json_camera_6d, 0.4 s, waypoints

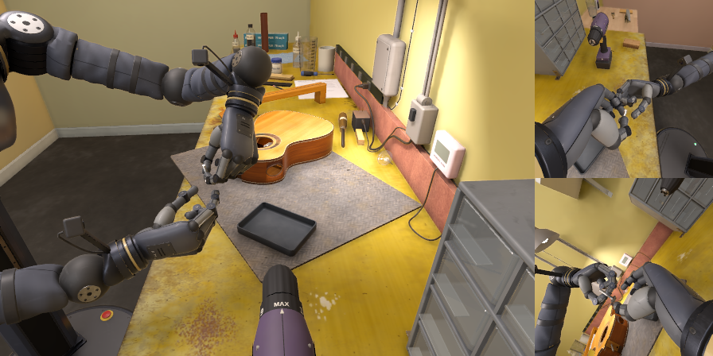R -114 29 598, 36 -67 65, 92 15 -36, 16, tips 15 25 124, 15 68 125, 7 43 74, -9 40 66, -22 39 60. L -112 1 610, -57 73 38, -36 -64 68, 0, tips 17 -37 106, 19 -53 108, 7 -45 63, -10 -42 56, -22 -42 51. Camera 495, -4 -84 -53
{"right": {"position": [-0.114, 0.029, 0.598], "rotation": [-0.143, -0.730, -0.668, 0.923, 0.145, -0.357], "gripper": 0.016, "thumb": [0.015, 0.025, 0.124], "index": [0.015, 0.068, 0.125], "middle": [0.007, 0.043, 0.074], "ring": [-0.009, 0.040, 0.066], "little": [-0.022, 0.039, 0.060]}, "left": {"position": [-0.112, 0.001, 0.610], "rotation": [-0.739, -0.253, -0.624, -0.360, -0.635, 0.683], "gripper": 0.000, "thumb": [0.017, -0.037, 0.106], "index": [0.019, -0.053, 0.108], "middle": [0.007, -0.045, 0.063], "ring": [-0.010, -0.042, 0.056], "little": [-0.022, -0.042, 0.051]}}

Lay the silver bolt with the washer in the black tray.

{"right": {"position": [-0.151, 0.061, 0.546], "rotation": [-0.144, -0.729, -0.669, 0.923, 0.144, -0.356], "gripper": 0.017, "thumb": [0.015, 0.024, 0.124], "index": [0.015, 0.069, 0.125], "middle": [0.007, 0.043, 0.074], "ring": [-0.009, 0.040, 0.065], "little": [-0.021, 0.039, 0.059]}, "left": {"position": [-0.084, -0.002, 0.637], "rotation": [-0.787, -0.097, -0.609, -0.433, -0.616, 0.658], "gripper": 0.000, "thumb": [0.018, -0.040, 0.104], "index": [0.020, -0.049, 0.105], "middle": [0.007, -0.044, 0.063], "ring": [-0.011, -0.043, 0.055], "little": [-0.021, -0.041, 0.051]}}
